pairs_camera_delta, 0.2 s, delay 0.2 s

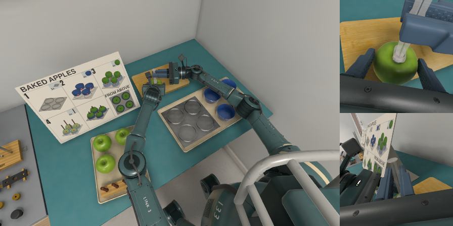R -77 -198 835, -100 3 -1, -4 -86 51, 12. L -77 -155 908, 2 -43 90, 100 2 -1, 78. Base. Camera 774, 2 -51 -86

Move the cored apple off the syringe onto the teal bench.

R: position x=+0 y=-29 z=-49 rotation rx=-0.4 ry=-1.0 rz=+0.4 grip=-11 | L: position x=-1 y=+7 z=+10 rotation rx=-0.5 ry=+0.4 rz=-0.4 grip=-9 | base forward=+0 left=+0 turn_left=+0.0
